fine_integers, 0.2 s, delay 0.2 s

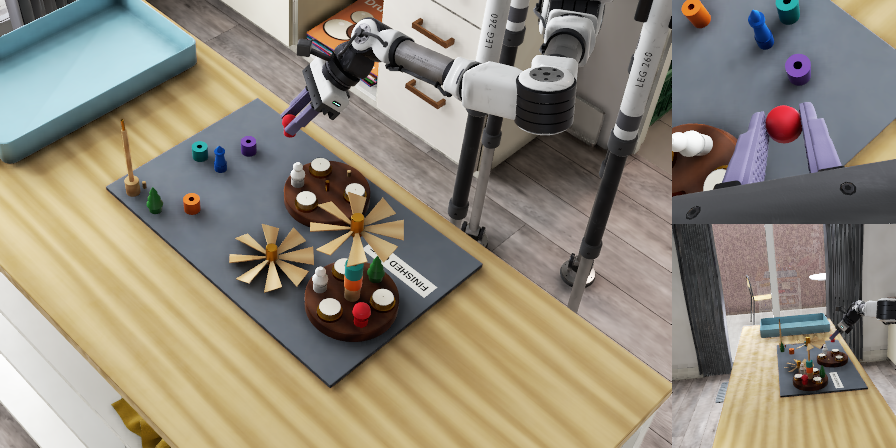R 539 -428 91, 38 -55 -74, -83 -56 0, 27. Base. Camera 1879 129 1400, -64 -22 -74, -36 93 3
53890,-42815,9073,23478,-12444,9023,2724,0,0,0

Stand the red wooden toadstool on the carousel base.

58902,-33932,10288,24355,-11212,9370,2226,-1,-1,-1
